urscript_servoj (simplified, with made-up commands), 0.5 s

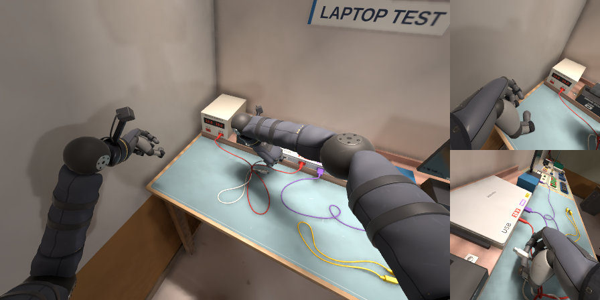R joints 83 5 -104 50 -110 106 -11, 636 -160 877, 26 -13 -96, -47 -89 -1, 0, tips 17 35 106, 19 55 108, 7 44 64, -10 41 57, -22 40 52. L joints 21 29 -5 130 27 -90 75, 536 213 1027, 38 -58 -72, -82 -57 1, 16, tips 17 -26 106, 17 -69 108, 6 -44 74, -10 -40 66, -21 -39 60. Torso joints 690. Base. Camera 132 3 1406, 72 2 -69, 3 -100 0
right: servoj([1.4442, 0.0853, -1.8186, 0.8696, -1.9258, 1.8464, -0.1954])
right: rq_move(255)
right: set_thumb([0.017, 0.035, 0.106])
right: set_index([0.019, 0.055, 0.108])
right: set_middle([0.007, 0.044, 0.064])
right: set_ring([-0.010, 0.041, 0.057])
right: set_little([-0.022, 0.040, 0.052])
left: servoj([0.3640, 0.4976, -0.0792, 2.2767, 0.4758, -1.5653, 1.3091])
left: rq_move(213)
left: set_thumb([0.017, -0.026, 0.106])
left: set_index([0.017, -0.069, 0.108])
left: set_middle([0.006, -0.044, 0.074])
left: set_ring([-0.010, -0.040, 0.066])
left: set_little([-0.021, -0.039, 0.060])
set_torso([0.690])
set_base([0.000, 0.000, 0.0000])

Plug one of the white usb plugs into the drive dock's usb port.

right: servoj([1.4608, 0.1262, -1.7907, 0.9355, -1.9140, 1.8292, -0.1694])
right: set_thumb([0.018, 0.039, 0.105])
right: set_index([0.020, 0.051, 0.105])
right: set_middle([0.007, 0.045, 0.063])
right: set_ring([-0.011, 0.042, 0.056])
right: set_little([-0.021, 0.041, 0.052])
left: servoj([0.3644, 0.4972, -0.0804, 2.2775, 0.4746, -1.5663, 1.3098])
left: rq_move(212)
left: set_thumb([0.017, -0.025, 0.106])
left: set_index([0.017, -0.069, 0.107])
left: set_middle([0.006, -0.044, 0.073])
set_base([0.000, 0.000, 0.0003])
